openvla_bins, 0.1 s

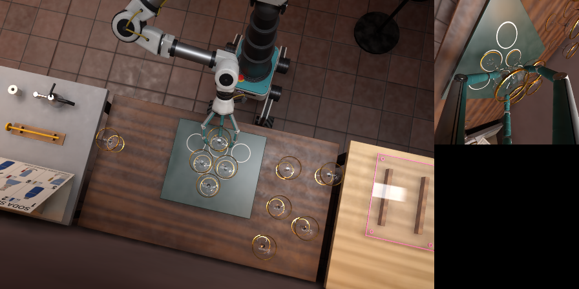R 9 -22 1399, -8 73 68, -12 67 -74, 72, tips 0 -26 199, 44 26 200, -44 26 200. Base. Camera 1517, -1 -17 -99

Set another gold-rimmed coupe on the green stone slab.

128 131 131 125 128 128 84 128 128 128 128 128 128 128 128 128 128 128 128
